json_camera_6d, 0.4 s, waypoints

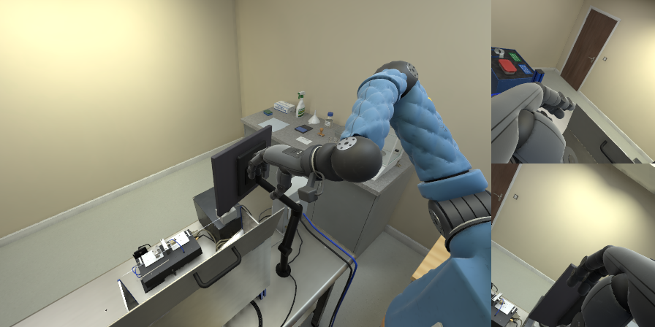R 44 45 519, -27 62 74, -60 -71 38, 52, tips 17 12 123, 27 80 125, 6 81 125, -16 81 121. L 29 225 181, -8 -12 99, 98 -18 6, 96, tips 17 13 122, 29 -106 124, 6 -107 125, -18 -107 121. Camera 1932, -5 -81 -59
{"right": {"position": [0.044, 0.045, 0.519], "rotation": [-0.755, 0.336, -0.563, -0.597, -0.709, 0.376], "gripper": 0.052, "thumb": [0.017, 0.012, 0.123], "index": [0.027, 0.080, 0.125], "middle": [0.006, 0.081, 0.125], "ring": [-0.016, 0.081, 0.121]}, "left": {"position": [0.029, 0.225, 0.181], "rotation": [-0.174, -0.976, -0.131, 0.981, -0.183, 0.062], "gripper": 0.096, "thumb": [0.017, 0.013, 0.122], "index": [0.029, -0.106, 0.124], "middle": [0.006, -0.107, 0.125], "ring": [-0.018, -0.107, 0.121]}}

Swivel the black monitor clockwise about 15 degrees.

{"right": {"position": [0.042, -0.043, 0.636], "rotation": [-0.662, 0.341, -0.668, -0.714, -0.558, 0.422], "gripper": 0.052, "thumb": [0.017, 0.012, 0.123], "index": [0.026, 0.081, 0.125], "middle": [0.006, 0.081, 0.125], "ring": [-0.016, 0.081, 0.121]}, "left": {"position": [0.030, 0.225, 0.181], "rotation": [-0.173, -0.976, -0.131, 0.981, -0.183, 0.063], "gripper": 0.096, "thumb": [0.017, 0.013, 0.122], "index": [0.029, -0.106, 0.124], "middle": [0.006, -0.107, 0.125], "ring": [-0.018, -0.107, 0.121]}}
